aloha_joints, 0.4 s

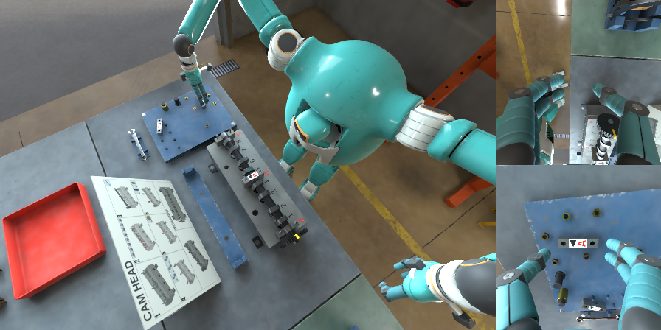R joints 83 128 -94 124 102 -65 -62, 248 -508 60, 0 1 -100, 29 96 1, 84, tips 0 -51 145, 12 50 147, -12 49 147. L joints 132 99 -107 109 -67 94 17, 384 391 228, -1 1 -100, 97 -26 -1, 42, tips 0 31 145, 12 -29 146, -12 -29 147. Torso joints 471. Base. Camera 597 123 822, -29 -29 -91, -68 73 -1
[2.310, 1.736, -1.870, 1.898, -1.173, 1.642, 0.298, 0.34, 0.000, 0.031, 0.145, 0.012, -0.029, 0.146, -0.012, -0.029, 0.147, 1.455, 2.230, -1.644, 2.164, 1.776, -1.141, -1.087, 0.66, 0.000, -0.051, 0.145, 0.012, 0.050, 0.147, -0.012, 0.049, 0.147, 0.471, 0.000, 0.000, 0.000]

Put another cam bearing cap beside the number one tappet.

[2.309, 1.735, -1.871, 1.898, -1.173, 1.641, 0.298, 0.34, 0.000, 0.030, 0.146, 0.012, -0.029, 0.146, -0.012, -0.029, 0.146, 1.438, 2.214, -1.664, 2.164, 1.757, -1.105, -1.076, 0.67, 0.000, -0.052, 0.145, 0.012, 0.050, 0.147, -0.012, 0.050, 0.147, 0.471, 0.000, 0.000, 0.000]
